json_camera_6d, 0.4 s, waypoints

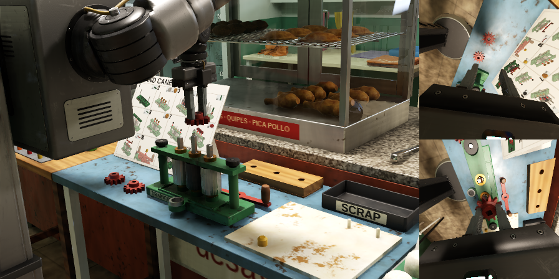R -32 -67 1260, 5 95 30, 70 -25 67, 29. L -254 -101 1431, 5 95 30, 48 -28 83, 48. Base. Camera 557, -5 -95 -30
{"right": {"position": [-0.032, -0.067, 1.260], "rotation": [-0.715, -0.171, 0.677, 0.697, -0.248, 0.673], "gripper": 0.029}, "left": {"position": [-0.254, -0.101, 1.431], "rotation": [-0.877, -0.102, 0.469, 0.477, -0.283, 0.832], "gripper": 0.048}, "base": [0.000, 0.000, 0.000]}

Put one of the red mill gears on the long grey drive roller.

{"right": {"position": [-0.043, -0.058, 1.254], "rotation": [-0.716, -0.171, 0.677, 0.696, -0.243, 0.676], "gripper": 0.000}, "left": {"position": [-0.254, -0.101, 1.431], "rotation": [-0.877, -0.102, 0.469, 0.477, -0.283, 0.832], "gripper": 0.048}, "base": [0.000, 0.000, 0.000]}
